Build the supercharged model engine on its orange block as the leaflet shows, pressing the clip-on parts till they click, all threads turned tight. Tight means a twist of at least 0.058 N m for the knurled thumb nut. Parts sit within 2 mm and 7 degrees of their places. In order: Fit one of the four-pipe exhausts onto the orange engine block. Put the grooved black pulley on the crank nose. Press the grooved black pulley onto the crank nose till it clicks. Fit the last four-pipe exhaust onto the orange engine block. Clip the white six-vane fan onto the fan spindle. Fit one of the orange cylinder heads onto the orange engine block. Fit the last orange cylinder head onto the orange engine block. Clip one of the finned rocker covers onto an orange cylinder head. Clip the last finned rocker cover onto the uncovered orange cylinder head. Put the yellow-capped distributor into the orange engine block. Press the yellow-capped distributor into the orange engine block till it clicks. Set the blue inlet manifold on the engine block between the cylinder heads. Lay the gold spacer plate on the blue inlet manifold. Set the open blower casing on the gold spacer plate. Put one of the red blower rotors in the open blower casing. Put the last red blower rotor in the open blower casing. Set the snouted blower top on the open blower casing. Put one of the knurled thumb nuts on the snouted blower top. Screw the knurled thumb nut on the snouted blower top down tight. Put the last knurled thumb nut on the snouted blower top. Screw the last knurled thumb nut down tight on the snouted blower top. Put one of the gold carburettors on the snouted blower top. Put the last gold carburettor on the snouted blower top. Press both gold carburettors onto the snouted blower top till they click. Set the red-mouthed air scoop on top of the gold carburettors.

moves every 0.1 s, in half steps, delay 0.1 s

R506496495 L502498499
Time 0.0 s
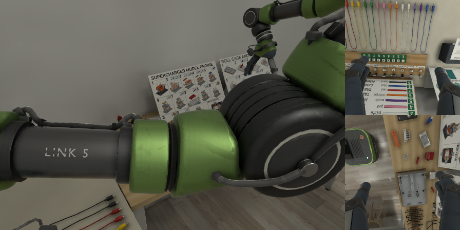C530 R590587477500600500452500588126t500425646i512574647m488574647e629501427 L448587277500600500548500412126t500575645i512426647m488426647e526535300

R494498500501496511500
R477500508505492526500
R464502510504484545500
R460504509504478557500
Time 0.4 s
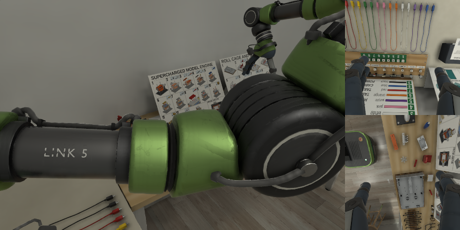C530 R587587478493600501451496587126t500425646i512574647m488574647e630502426 L448587277500600500548500412126t500575645i512426647m488426647e526535300

R460502507504474566500
R462498508505470568500
R467488507509470569500
R469478506513468568500
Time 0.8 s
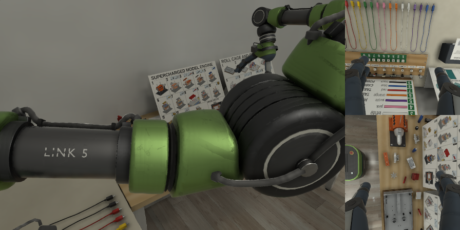C530 R580587479461592499443477579126t500425646i512574647m488574647e637514422 L448587277500600500548500412126t500575645i512426647m488426647e526535300

R480476505513474556500
R489482501510484536500
R498488501505492518500
hold
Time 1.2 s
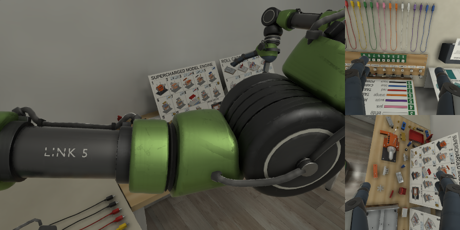C530 R575584480437578498443456570126t500425646i512574647m488574647e644522419 L448587277500600500548500412126t500575645i512426647m488426647e526535300

R502498499
hold
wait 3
R506498495
hold
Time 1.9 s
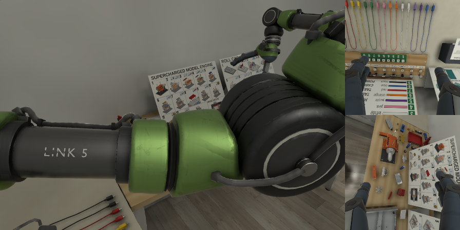C530 R575584480436577498443455569126t500425646i512574647m488574647e644522419 L448587277500600500548500412126t500575645i512426647m488426647e526535300

hold
hold
R504496499
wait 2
R504496516506528502500t500504500i500496500m500496500
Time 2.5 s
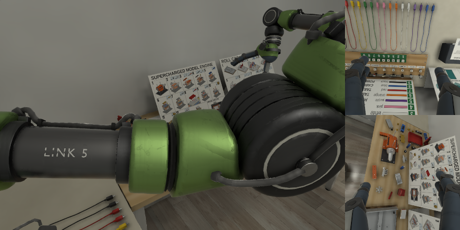C530 R576584480436577498443455569126t500425646i512574647m488574647e644523419 L448587277500600500548500412126t500575645i512426647m488426647e526535300

R506494531510558501500t500512500i500488500m500488500
R512488537512582503500t500512500
R520478533511592505500t500511499i500490499m500490499
R529472521507596510500t500511499i500489499m500489499
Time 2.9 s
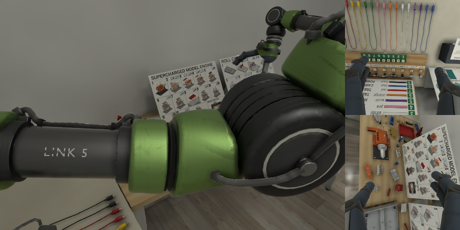C530 R576583484438577515460452578111t500435646i512563647m488563647e647528414 L448587277500600500548500412126t500575645i512426647m488426647e526535300

R535470508502596515500t500511500i500489500m500489500
R544470492496596522500t500512500i500488500m500488500
R548470479490594526500i500493501m500493501
R552472465482592532500t500502500i500498500m500498500
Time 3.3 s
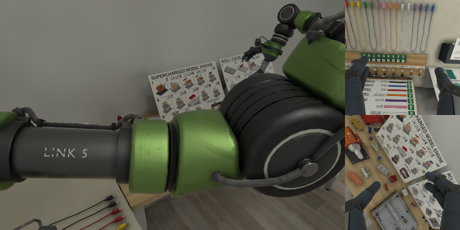C530 R581579487451572549512450586081t500451645i512549647m488549647e655541399 L448587277500600500548500412126t500575645i512426647m488426647e526535300

R554470451479590536500t500506500i500495500m500495500
R555468439474586540500t500517498i500487499m500487499
R554466428469582543500t500504500i500498500m500498500
R553460418463578548500t500495500
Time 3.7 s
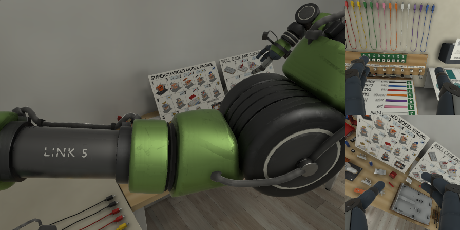C530 R588575482463570561553462576067t500459645i512543647m488543647e661547388 L448587277500600500548500412126t500575645i512426647m488426647e526535300

R550454408461574549500
R542450406461564549500
R534450412464554546500
R523462436473536534500
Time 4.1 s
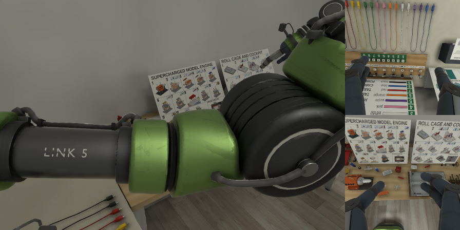C530 R596568469470574560585493552073t500454645i512544647m488544647e670552373 L448587277500600500548500412126t500575645i512426647m488426647e526535300

hold
hold
hold
R504500499
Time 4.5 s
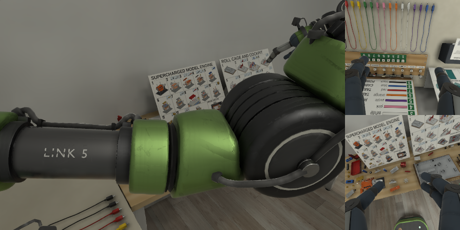C530 R598564461468576556592511537073t500454645i512544647m488544647e674553367 L448587277500600500548500412126t500575645i512426647m488426647e526535300

hold
hold
hold
B502500500
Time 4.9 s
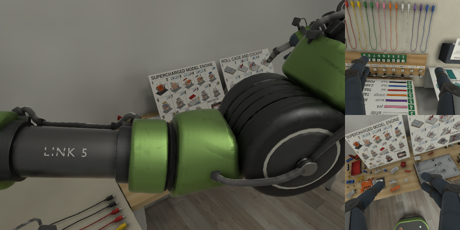C530 R598564461468576556592511537073t500454645i512544647m488544647e674553366 L448587277500600500548500412126t500575645i512426647m488426647e526535300

B507500501
B514500501
B522500502
B530500502
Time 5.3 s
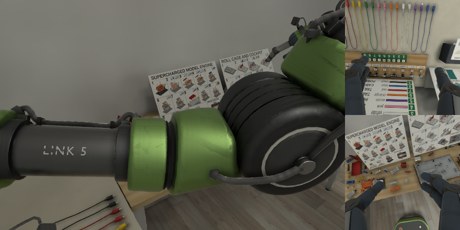C530 R597563462468576556592511537073t500454645i512544647m488544647e673553369 L447587278500600500548500412126t500575645i512426647m488426647e524535302

B537501503
B543501503
L501498502 B548501503
B553500504
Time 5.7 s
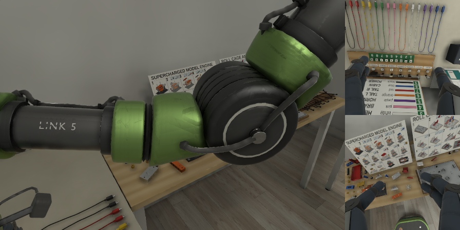C530 R589564475467576556592511538073t500454645i512544647m488544647e665553382 L440587290500600500548500412126t500575645i512426647m488426647e517535314

B556501504
B559501504
B560501504
B561500505
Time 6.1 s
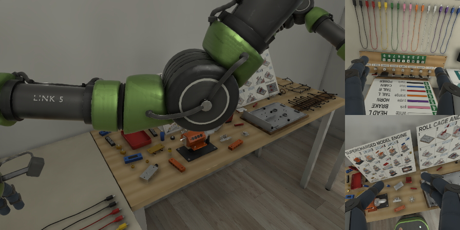C530 R576564495467576556591511539073t500454645i512544647m488544647e653553402 L429587308500600500549500413126t500575645i512426647m488426647e506535333

B561501505
B560501504
B557501504
B553500504
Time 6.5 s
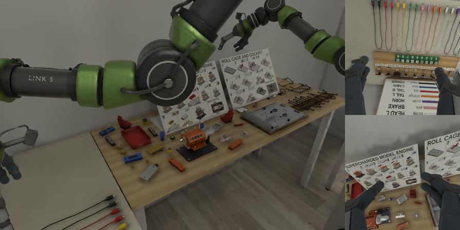C530 R561564516466576555591511540073t500454645i512544647m488544647e640553424 L417587327500600500550500414126t500575645i512426647m488426647e494535353

B548500504
B543500503
B537501503
R505496497500500500500 B531501502
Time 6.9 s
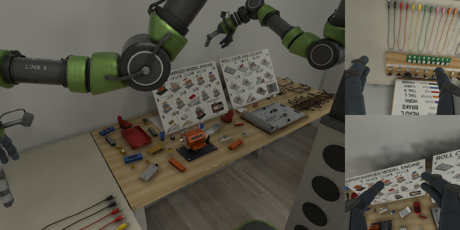C530 R549564533466576555590511541073t500454645i512544647m488544647e629553442 L407587343500600500551500414126t500575645i512426647m488426647e484535369

B523500502
B516500501
B508500500
hold
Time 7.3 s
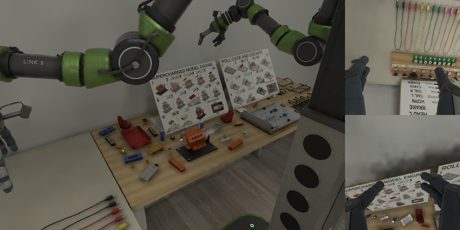C530 R542564542466577554590511542073t500454645i512544647m488544647e623553451 L401588351500600500552500415126t500575645i512426647m488426647e478535377

R506498495
hold
hold
hold
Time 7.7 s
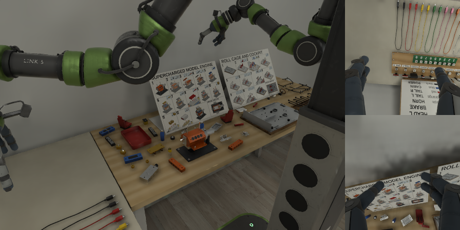C530 R543563541465576555590511542073t500454645i512544647m488544647e623553451 L402587351500600500552500414126t500575645i512426647m488426647e478535378

hold
hold
hold
hold
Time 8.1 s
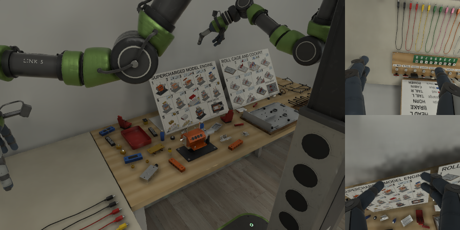C530 R542564542466577554590511542073t500454645i512544647m488544647e623553452 L401587351500600500552500414126t500575645i512426647m488426647e478535378

L497506530501502502500t500494500i500506500m500506500
L491514566503504505500t500488500i500512500m500512500
L486524613505506510500t500488500i500512500m500512500
R501500502 L483526643509508513500t500489500i500511500m500511500
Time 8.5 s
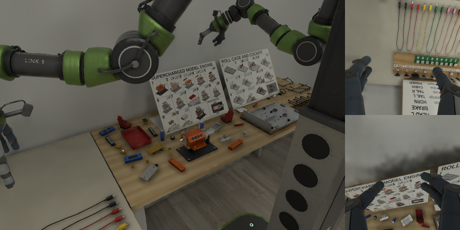C530 R543564542466576555590511542073t500454645i512544647m488544647e623553452 L400588354499600500551501414119t500569646i512433647m488433647e478535379

L488526663510508515500t500489500i500511500m500511500
L493522673511508518500t500489500i500511500m500511500
L503516676513508518500t500489500i500511500m500511500
L508510678513508518500t500489500i500511500m500511500
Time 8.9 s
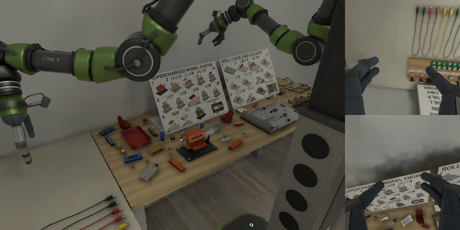C530 R542564542466577554590511542073t500454645i512544647m488544647e623553452 L397592378492600505547508412090t500554646i512447647m488447647e480537388

L517506678515508519500t500489500i500511500m500511500
L525502678515508519500t500489500i500511500m500511500
L536500677518508518500t500489500i500512500m500512500
L544494676520506518500t500488500i500512500m500512500
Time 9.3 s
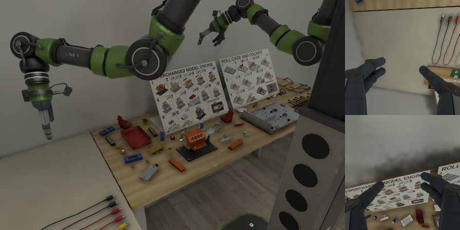C530 R542564542466576554590511542073t500454645i512544647m488544647e623553452 L399594405483598512542518411064t500541646i512460647m488460647e486540396

L556492673521506514500t500496499i500503499m500503499
L565490669521506514500t500486497i500511498m500511498
L575490664521506513500t500497499i500502499m500502499
L584490660522506511500t500487497i500510498m500510498
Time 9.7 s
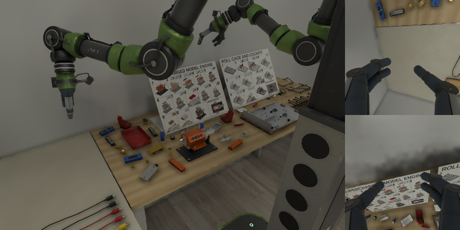C530 R542564542466576554590511542073t500454645i512544647m488544647e623553452 L406593433475594522537530412042t500530645i512470646m488470646e493543403

L594490655523504507500t500502501i500500501m500500501
L602490649524504505500t500494499i500505500m500505500
L613490641522504502500t500505502i500497501m500497501
L621492634520504502500
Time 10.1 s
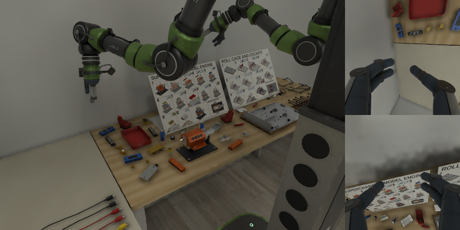C530 R542564542466576554590511542073t500454645i512544647m488544647e623553452 L419592457471590533534542415031t500523644i512476646m488476646e501546407

L630494626521504498500
L637496617520504495500
L643498609519504493500t500501500
L650500600517504492500
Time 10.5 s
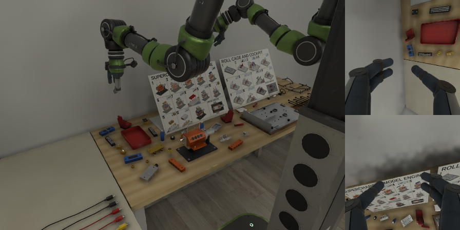C530 R542564542466576554590511542073t500454645i512544647m488544647e623553452 L438591478471586542532550420036t500527645i512474646m488474646e510548409

L658506588515504490500
L662508579512502487500
L668514566511502484500
L671518556508502481500
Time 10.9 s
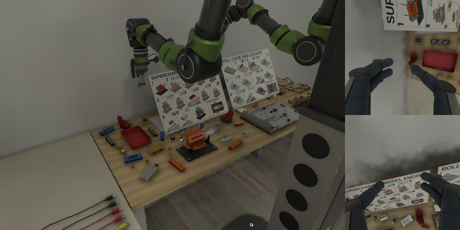C530 R543564542466576554590511542073t500454645i512544647m488544647e623553452 L461592493475583550533555424037t500527645i512473646m488473646e518550409

L674526540504502480500
L675530530500500479500
L675538516496500478500
L676544506492500479500
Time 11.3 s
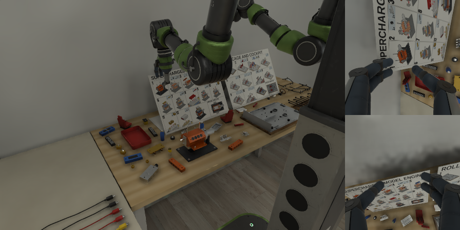C530 R543564542466576554590511542073t500454645i512544647m488544647e623553452 L488595501483584552538554425037t500527645i512473646m488473646e525551407

L672554490487500480500
L669560479483500478500
L663568464479498479500
L656576452474498482500
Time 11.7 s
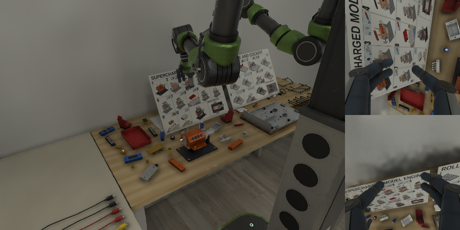C530 R543564542465576554590511542073t500454645i512544647m488544647e623553452 L514603501492588547544545422037t500527645i512473646m488473646e530552404

L645586438469498485500
L635594429467498486500
L622602419464498489500
L608608409460498493500
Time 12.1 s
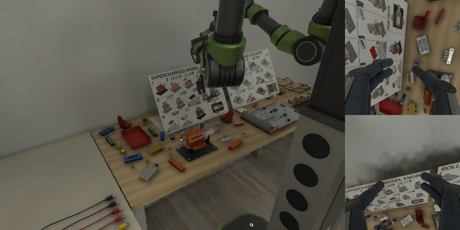C530 R543564542465576554590511542073t500454645i512544647m488544647e623553452 L538616493499594533548530417037t500527645i512473646m488473646e533552403

L591614404457500496500
L572616402457502498500
L549610410461504499500
L529596423466506501500
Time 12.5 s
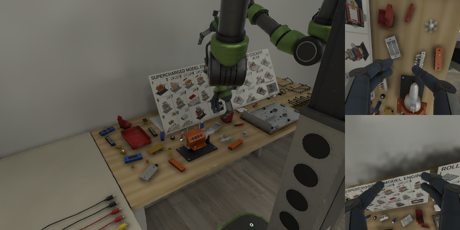C530 R543564542465576554590511542073t500454645i512544647m488544647e623553452 L553633479501599512549510413037t500527645i512473646m488473646e536552404

L513564448477504500500
L507536469
hold
hold
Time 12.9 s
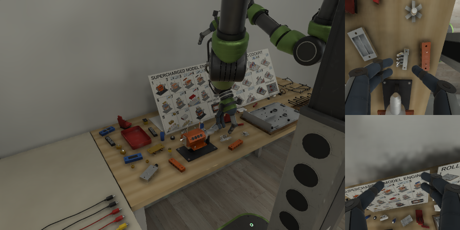C530 R543564542465576554590511542073t500454645i512544647m488544647e622553452 L557645469501600497547497412037t500527645i512473646m488473646e537551410

hold
hold
L498522501
L496544501498500499500
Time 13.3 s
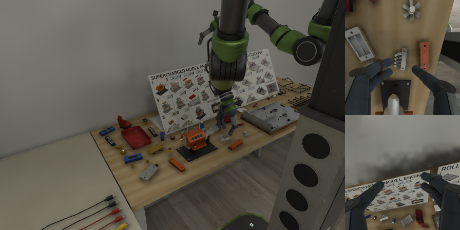C530 R543564542465576554590511542073t500454645i512544647m488544647e623553452 L557647468501600497547496412037t500527645i512473646m488473646e537551410

L496556501
L496554499
L499544498
L499532498
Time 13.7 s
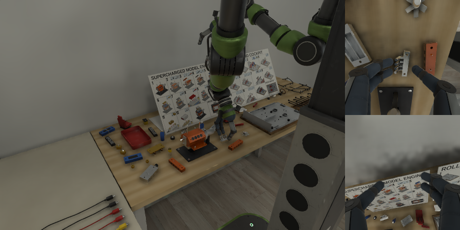C530 R543564542465577554590511542073t500454645i512544647m488544647e623553452 L557654469502600495547495412037t500527645i512473646m488473646e538549416

L501518498
hold
hold
Li500499501m500499501
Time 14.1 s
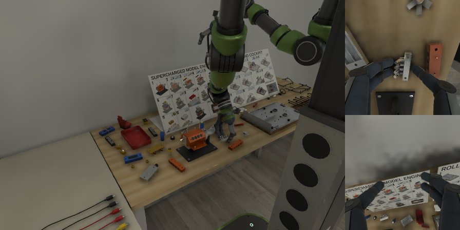C530 R543564542465576554590511542073t500454645i512544647m488544647e623553452 L556657469502600496547496412036t500527645i512474646m488474646e538547420

hold
hold
Lt500495500i500503501m500503501
Li500503501m500504501
Lt500495500i500504501
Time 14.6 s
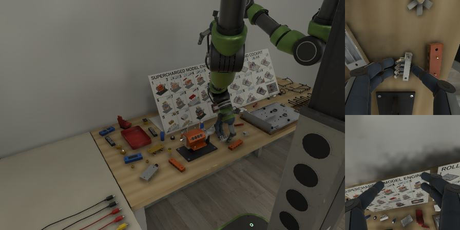C530 R543564542465576554590511542073t500454645i512544647m488544647e622553452 L556657469501600496547496412033t500525645i512475646m488475646e538547420

Lt500495500i500504500m500505500
Lt500495500i500505500m500505500
Lt500495500i500505500m500505500
Lt500501500m500505500
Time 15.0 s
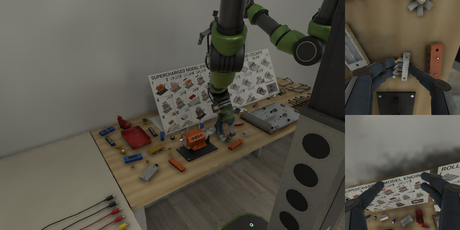C530 R543564542465576554590511542073t500454645i512544647m488544647e623553452 L556657469501600497547496412024t500520646i512478646m488479647e538547420

Lt500498499i500501500m500502500
Lt500494498i500503499m500503499
Lt500490496i500505498m500505498
Lt500491497i500506498
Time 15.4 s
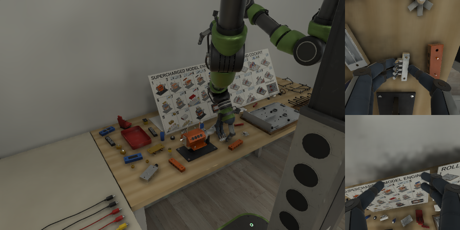C530 R543564542465576554590511542073t500454645i512544647m488544647e623553452 L556657469501600497547496412022t500518645i512479646m488480646e538547420

Li500507498m500506498
L500494494
L500474494
L502454501505510497500
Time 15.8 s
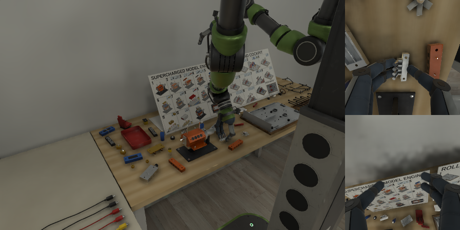C530 R543564542465576554590511542073t500454645i512544647m488544647e623553452 L557657469502600496547496412020t500517645i512479646m488480646e538547420

L504436514518524497500
L508438521528544496500t500496499i500503500m500503500
L512452529539562495500i500502500m500503500
L516468532542574493500t500502503i500500502m500500502
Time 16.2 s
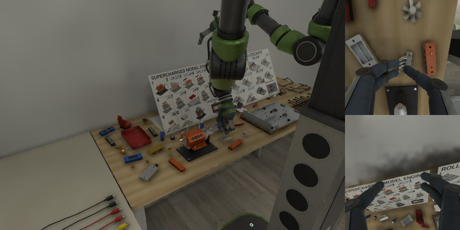C530 R543564542465576554590511542073t500454645i512544647m488544647e623553452 L557649471503600505535503406007t500510642i512486644m488486645e538550411

L514484525533560495500t500502503i500501502m500501502
L510492515520538497500t500500503m500502502
Lt500497501i500504501m500504501
Lt500495500i500505500m500505500
